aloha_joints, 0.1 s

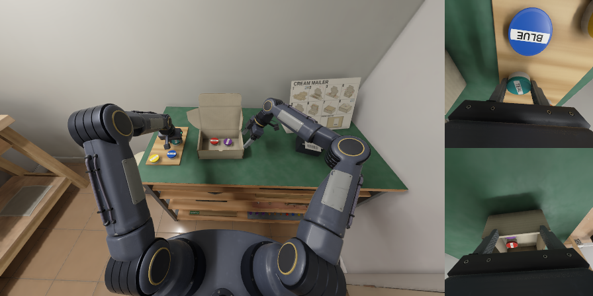R joints 23 63 59 64 -46 75 -62, 600 -99 84, -2 44 -90, -100 -1 1, 89. L joints -1 44 -14 82 -15 32 3, 623 288 30, 36 2 -93, -5 100 0, 48. Torso joints 465. Base. Camera 49 3 655, 65 2 -76, 3 -100 0
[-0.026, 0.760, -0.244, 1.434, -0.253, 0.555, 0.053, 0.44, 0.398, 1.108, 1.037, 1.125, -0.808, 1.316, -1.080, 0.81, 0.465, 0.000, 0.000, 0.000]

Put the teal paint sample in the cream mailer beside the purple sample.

[-0.038, 0.730, -0.245, 1.434, -0.254, 0.588, 0.053, 0.35, 0.401, 1.112, 1.024, 1.146, -0.829, 1.288, -1.074, 0.82, 0.464, 0.000, 0.000, 0.000]
